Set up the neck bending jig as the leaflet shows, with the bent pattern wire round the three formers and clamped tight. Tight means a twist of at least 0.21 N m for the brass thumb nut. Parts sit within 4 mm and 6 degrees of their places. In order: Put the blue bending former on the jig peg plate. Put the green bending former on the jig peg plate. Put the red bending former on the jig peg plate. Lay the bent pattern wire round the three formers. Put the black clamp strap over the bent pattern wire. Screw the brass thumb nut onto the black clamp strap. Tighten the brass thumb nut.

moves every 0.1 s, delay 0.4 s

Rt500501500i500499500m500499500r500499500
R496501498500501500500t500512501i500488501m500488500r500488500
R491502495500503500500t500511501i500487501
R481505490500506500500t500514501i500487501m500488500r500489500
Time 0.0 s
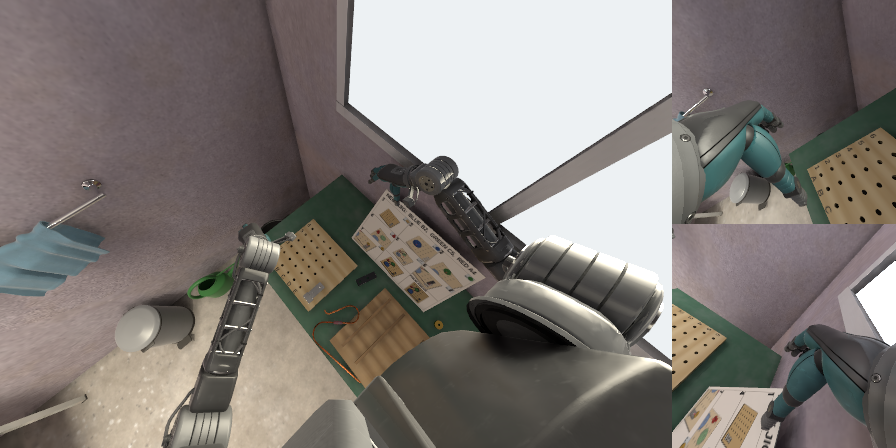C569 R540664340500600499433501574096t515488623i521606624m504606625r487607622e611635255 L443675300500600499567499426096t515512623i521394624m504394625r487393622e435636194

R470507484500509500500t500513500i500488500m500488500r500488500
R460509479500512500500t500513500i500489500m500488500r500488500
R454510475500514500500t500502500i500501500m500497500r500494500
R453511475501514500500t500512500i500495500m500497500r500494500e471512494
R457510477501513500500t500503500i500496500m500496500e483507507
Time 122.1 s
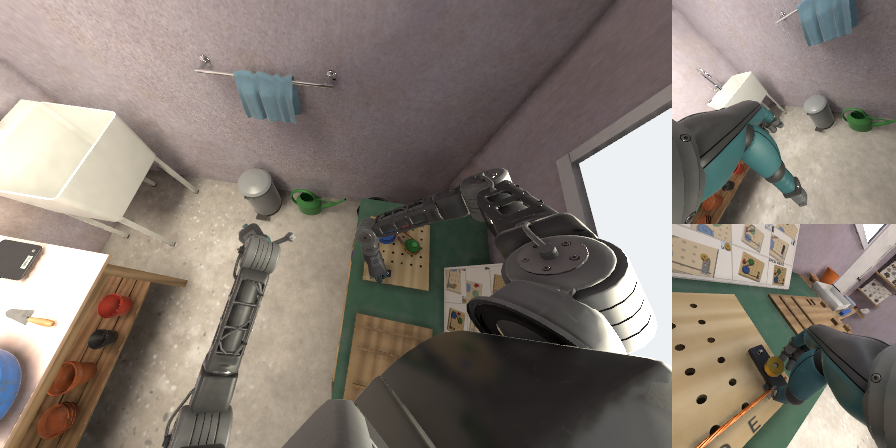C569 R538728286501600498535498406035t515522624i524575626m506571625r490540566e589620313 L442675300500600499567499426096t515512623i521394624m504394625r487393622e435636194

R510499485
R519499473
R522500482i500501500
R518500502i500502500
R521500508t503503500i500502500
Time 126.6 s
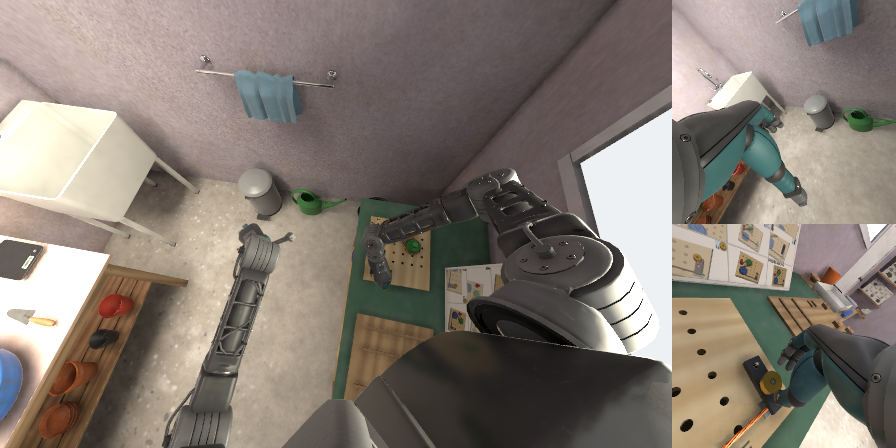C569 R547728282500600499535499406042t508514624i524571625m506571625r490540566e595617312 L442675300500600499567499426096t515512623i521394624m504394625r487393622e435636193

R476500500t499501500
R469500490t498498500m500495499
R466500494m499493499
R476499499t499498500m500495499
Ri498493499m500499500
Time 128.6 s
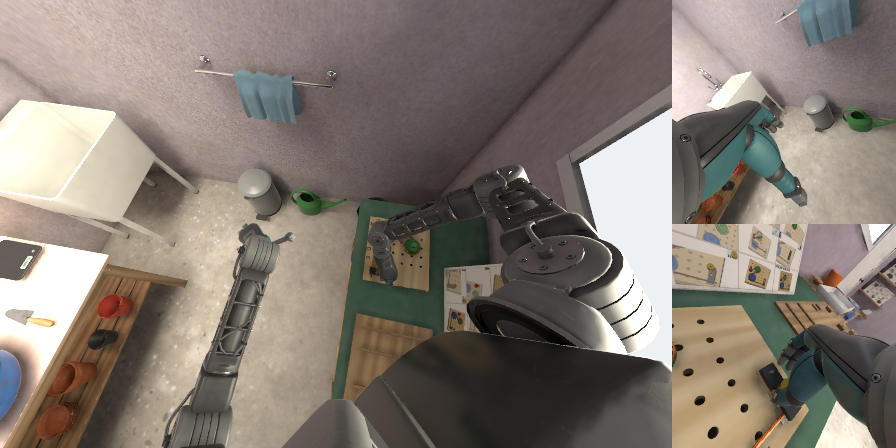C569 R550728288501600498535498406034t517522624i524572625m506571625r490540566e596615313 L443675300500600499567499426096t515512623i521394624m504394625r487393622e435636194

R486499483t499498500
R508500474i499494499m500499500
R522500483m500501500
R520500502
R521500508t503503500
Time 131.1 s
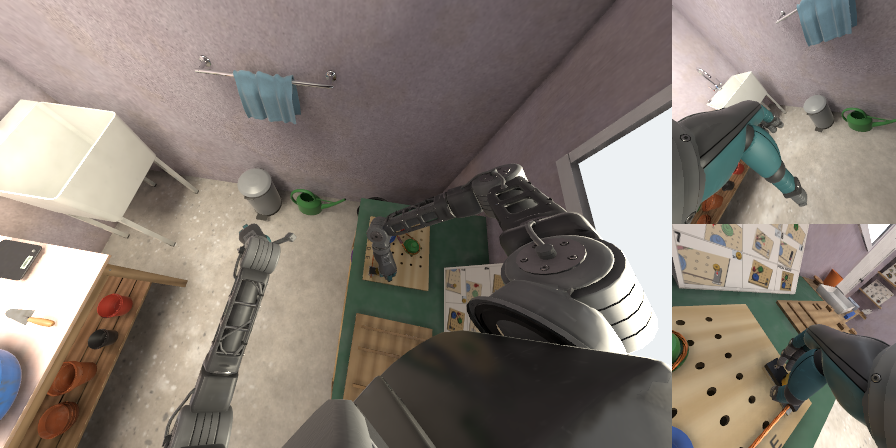C569 R548729289502600498535498406035t518524624i524572625m507576626r490540566e595616313 L443676300500600499567499426096t515512623i521394624m504394625r487393622e435636193

R514502499i500498500m500499500
R517501501m500501500
R507500500
hold
hold
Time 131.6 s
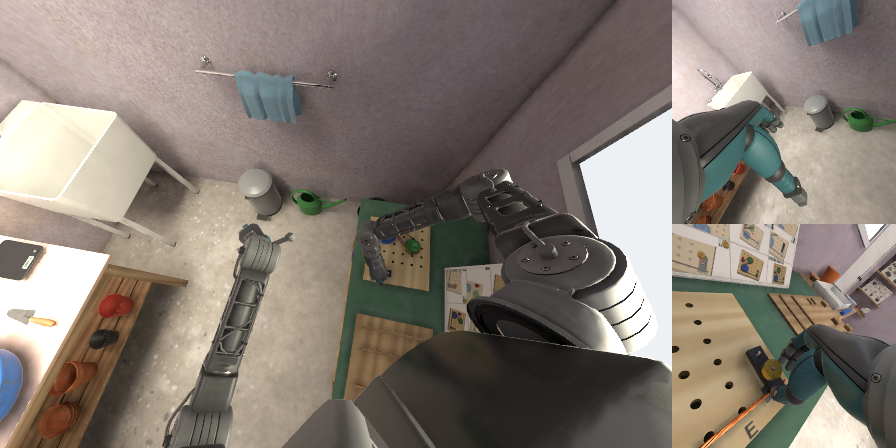C569 R545729285501600499535498406034t515522625i524572626m506571625r490540566e592618313 L443676300500600499567499426096t515512623i521394624m504394625r487393622e435636194

hold
hold
Rt500506500i500494500m500496501
hold
Rt500501500i500494500m500495500
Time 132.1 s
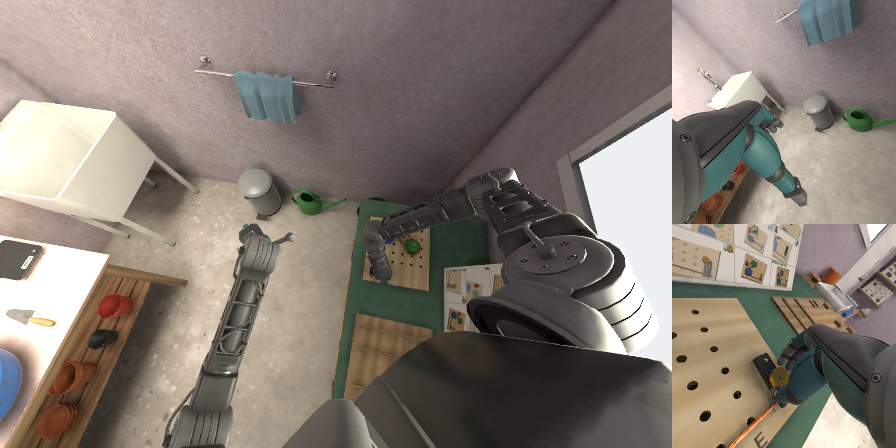C569 R545729285501600498535498406035t515522625i524571626m506572625r490540566e593618313 L443676300500600499567499426096t515512623i521394624m504394625r487393622e435636194

Ri500494499m500494499
Ri500499499m500494499
Rm500495500
Rt500504499i499499500m499500500
Rt501519495i499491498m499494497r500500499
Rt503532490i498485496m499488494r500500497
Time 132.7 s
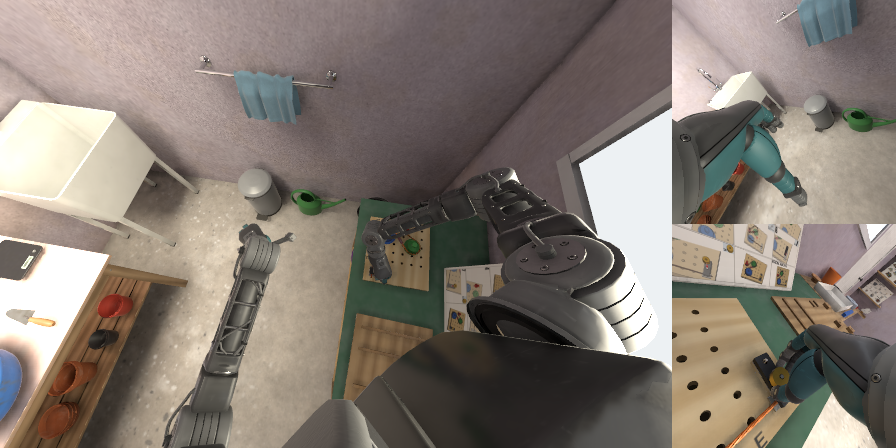C569 R545729284501600498535498406027t515522625i524565625m506564626r490540566e593618313 L443676300500600499567499426096t515512623i521394624m504394625r487393622e435636194

Rt504536487i497483494m500484493
R500500500t505535487i497482494r500500497
Rt505535486i497481493m499483492r500500497
Rt505536485
Rt505537485i497481493m499483492r500500497
Rt506538483i496479492m500482491r500501497
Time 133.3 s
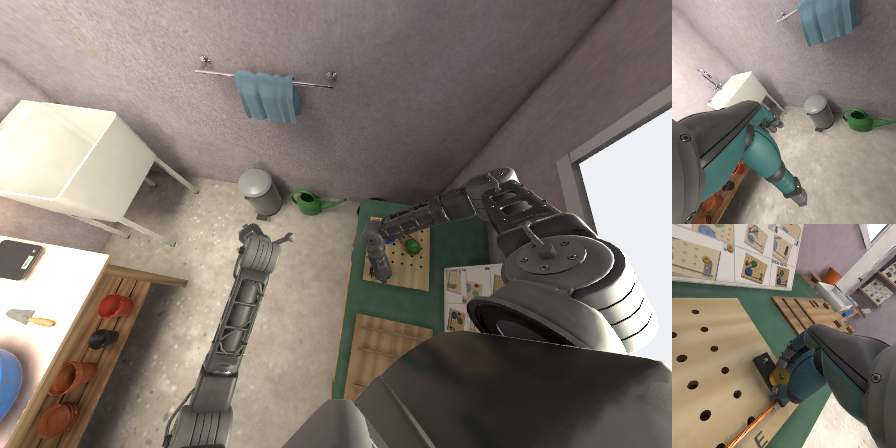C569 R545729285501600498535498406023t514526624i524564625m507563625r490540563e593618313 L443676300500600499567499426096t515512623i521394624m504394625r487393622e435636194

R500500500500502500500
R500500500500508500500r500501498
R500500500500516500500
R500500500500520500500
R500500500500520500500r500501499
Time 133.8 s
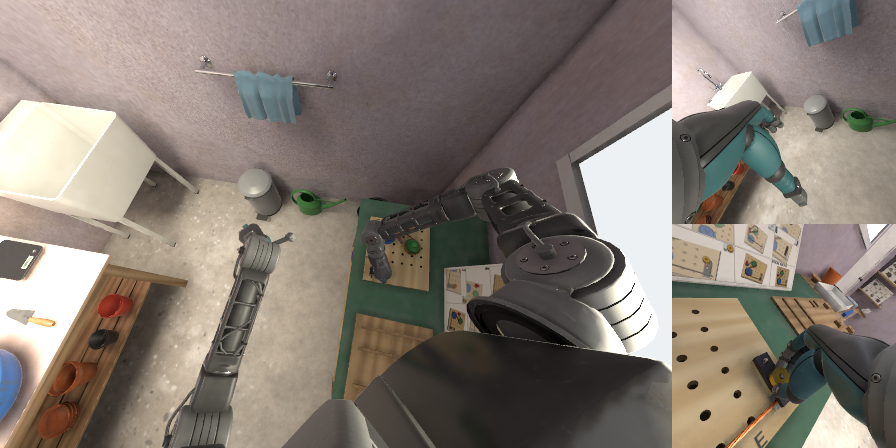C569 R545729285501600498534498406022t514526624i523564625m505563625r490541558e593618313 L443676300500600499567499426096t515512623i521394624m504394625r487393622e435636194

R500500500500520500500
R501500500500521500500
R501500500501521500500t505538484r499501499e512493500
R501500500501520500500
R501500501500520500500
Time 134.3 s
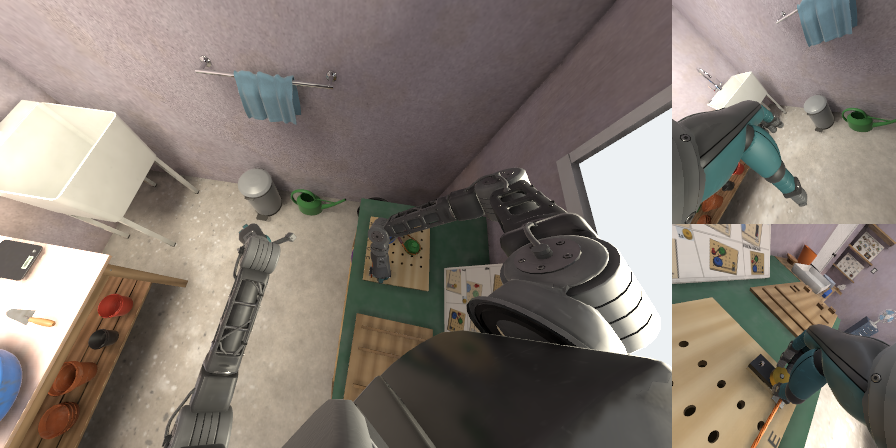C569 R545729285501600498499498400022t515526624i523564625m505563625r490542556e599616311 L443676300500600499567499426096t515512623i521394624m504394625r487393622e435636194

R501500501500520500500
R501500501500520500500
R501500501501520500500
R501500501501521500500
R500500501501521500500
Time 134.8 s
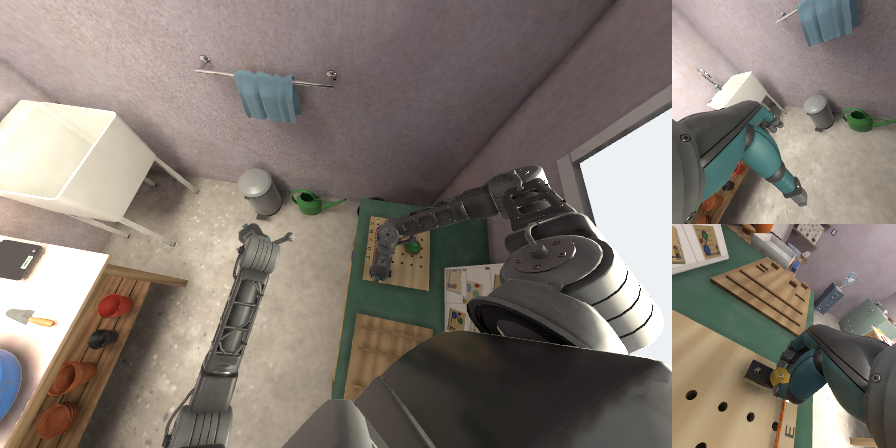C569 R545729284502600498464499407022t513526624i523564625m505563625r489543556e605612310 L443675300500600499567499426096t515512623i521394624m504394625r487393622e435636194

R500500502501520500500
R500500502501520500500
R500500502501521501500t512537484m500480491
R500500503501520501500
R501500503501516500500
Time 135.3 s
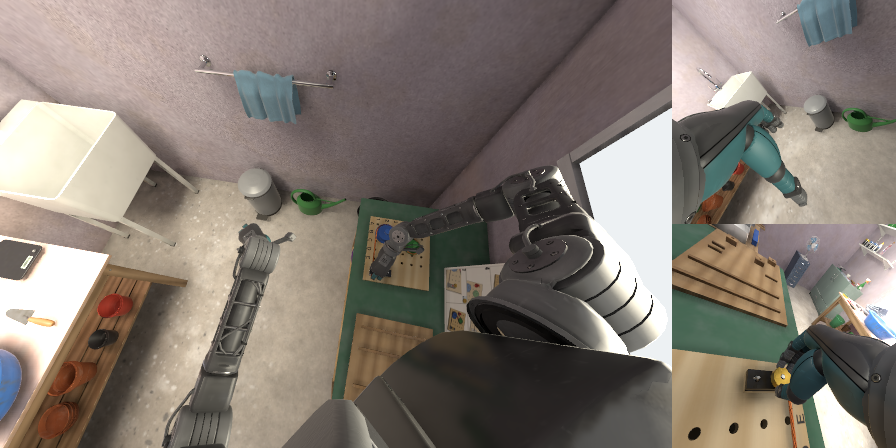C569 R545729284502600498436500423022t509527624i523563625m505564625r489543556e611610308 L443675300500600499567499426096t515512623i521394624m504394625r487393622e435636194

R501500503501511500500t515538484
R500500503501508500500
R500500504501507500500
R500500504501507500500m498478489
R500500505501507500500
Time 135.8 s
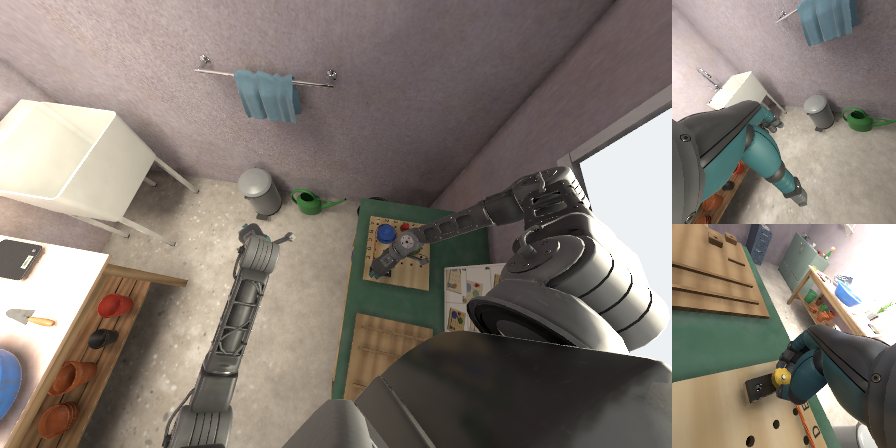C569 R545729284501600498417500445022t511527624i523562625m507566625r489543556e614608306 L443675300500600499567499426096t515512623i521394624m504394625r487393622e435636194

R500500501500498500500
R500500501500496500500
Rt513538483
hold
hold
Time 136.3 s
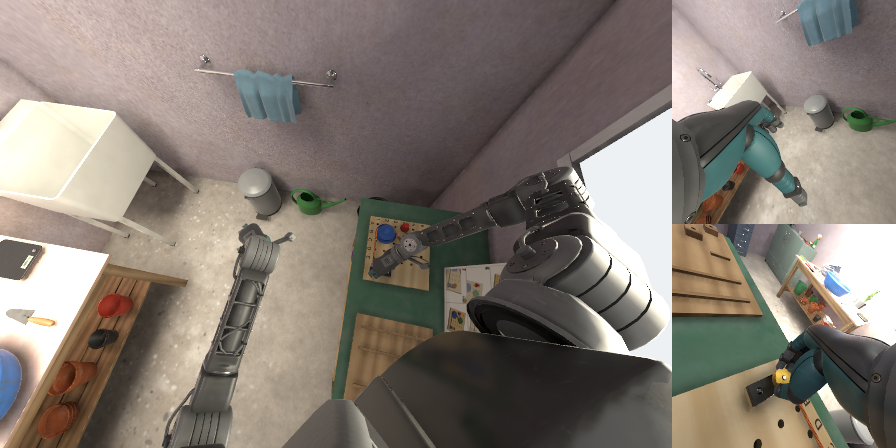C569 R545729283501600498414500449022t512526624i523561625m506565625r489543556e615608306 L443675300500600499567499426096t515512623i521394624m504394625r487393622e435636194

Rt508526492i499488496m500485494
R500499502t501506499i500497499m500496499
Rt499498500i500502500m500501500
Rt499497500i499504500m499503500
Rt500494500i500507500m499506500r500500501
Rt501483499i500520500m500519499r500499505
Rt502485500i500524499m500517499
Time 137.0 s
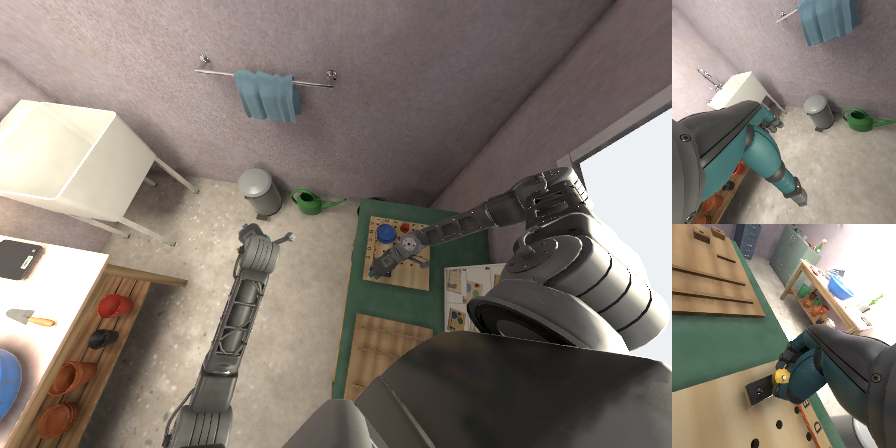C569 R545729284501600498414500449026t513524624i524563625m506567626r489543556e615608306 L443675300500600499567499426096t515512623i521394624m504394625r487393622e435636194

Rt502491500i500514500m501510500r501499505
Ri500503500r501499505
Rr500499505
Rm500499500r500499504
hold
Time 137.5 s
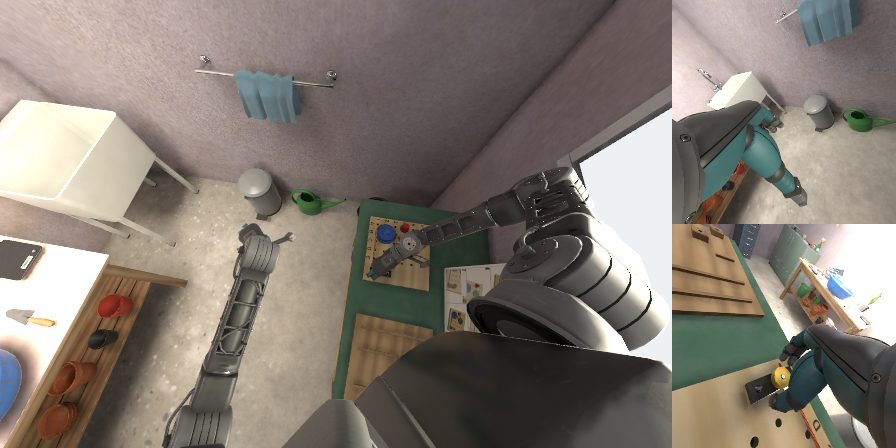C569 R545729284501600498414500449062t514509624i523587625m506585625r489542561e615608306 L443675300500600499567499426096t515512623i521394624m504394625r487393622e435636194

R500499500
R500496500
R500492500
R500485500
R499477499
R500467500
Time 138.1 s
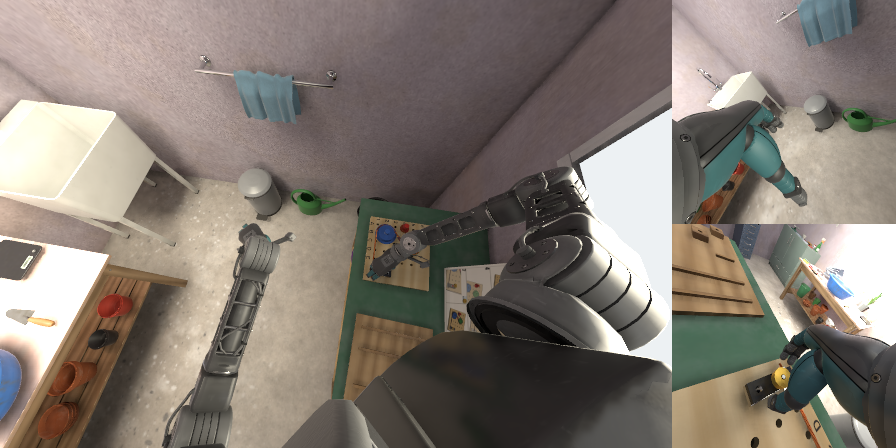C569 R545728284501600498414500449060t515509624i523584625m506584626r490540566e615607306 L443675300500600499567499426096t515512623i521394624m504394625r487393622e435636194

R500460500
R500456499
R499455499
R499458499
R500465500
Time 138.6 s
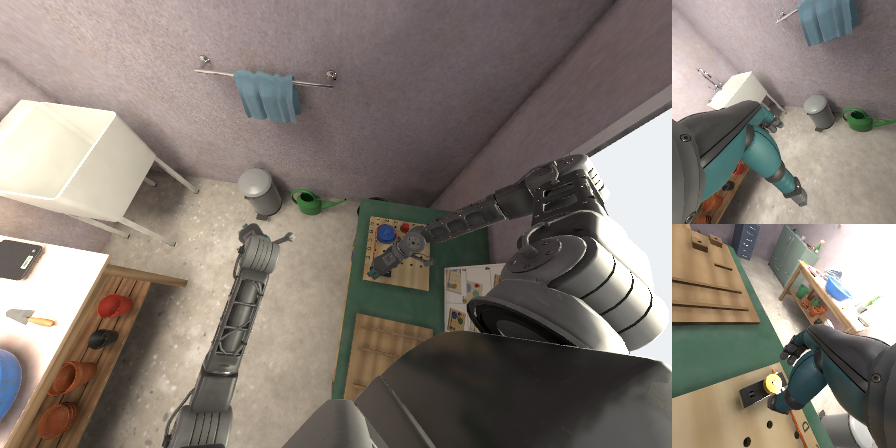C569 R545717284501600498414500449060t515509624i523584625m506584626r490540566e618596310 L443675300500600499567499426096t515512623i521394624m504394625r487393622e435636194

R500475499
R500485499
R499493499
hold
hold
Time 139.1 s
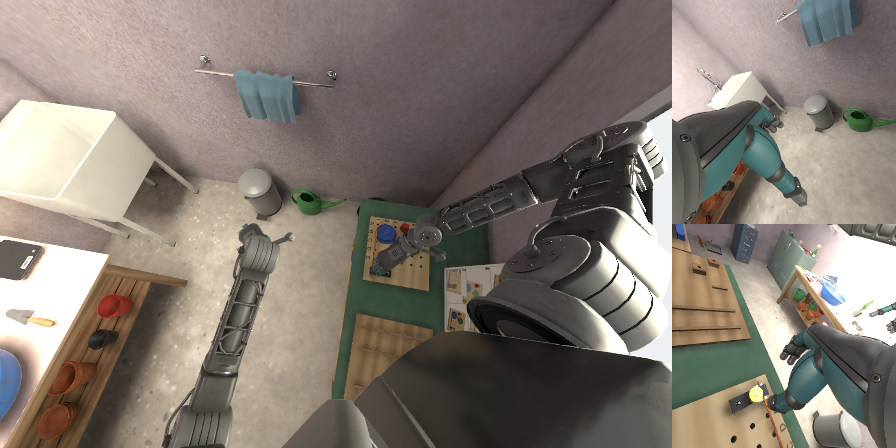C569 R545696284501600498414500449060t515509624i523584625m506584626r490540566e623581311 L443675300500600499567499426096t515512623i521394624m504394625r487393622e435636194

hold
hold
hold
hold
hold
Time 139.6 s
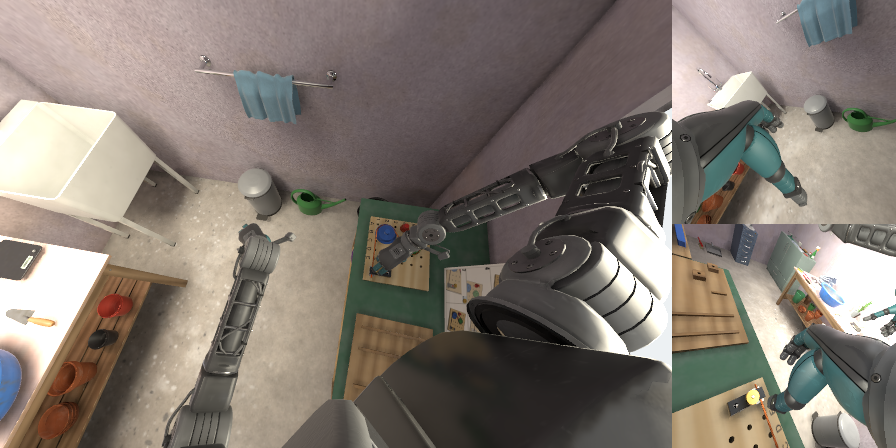C569 R545693284501600498414500449060t515509624i523584625m506584626r490540566e623579311 L443675300500600499567499426096t515512623i521394624m504394625r487393622e435636194

hold
hold
hold
hold
hold
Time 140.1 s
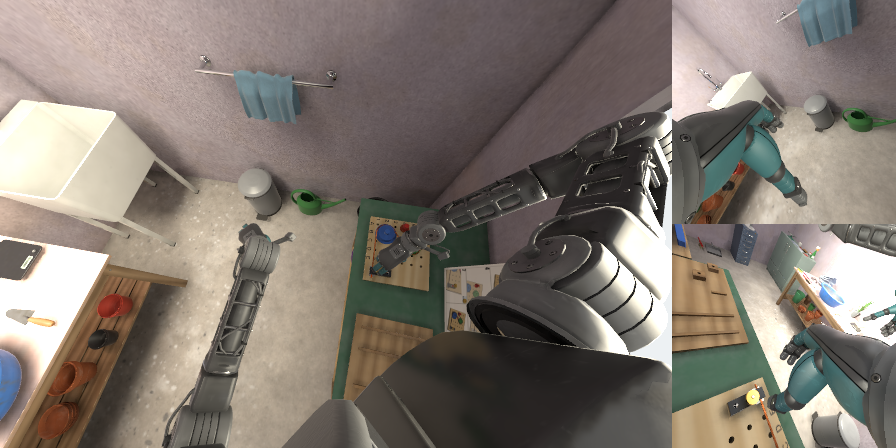C569 R545693284501600498414500449060t515509624i523584625m506584626r490540566e623579311 L443675300500600499567499426096t515512623i521394624m504394625r487393622e435636194

done
